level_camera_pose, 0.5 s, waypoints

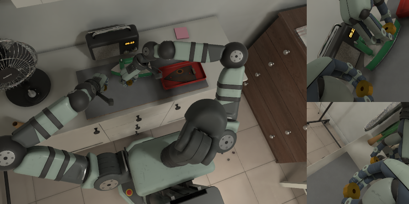R -23 843 379, 1 100 1, -91 1 -42, 20, tips 13 23 105, 20 56 105, 5 56 105, -8 34 49. L -134 840 347, 0 100 0, -18 0 -98, 20, tips 13 -24 104, 20 -57 105, 6 -56 105, -8 -34 49. Base. Camera 1016, 9 94 32, 100 -10 0
R494711345501600501409501458020t500500500i500500500m500500500r500500500 L467710337500600500482500402020t500500500i500500500m500500500r500500500 B500500500

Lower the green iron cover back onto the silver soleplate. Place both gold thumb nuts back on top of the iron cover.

R505709373500600501432501427005t502515496i498491498m500494498r500502498 L478709366501600500518500402005t501488496i499507498m500505498r500498498
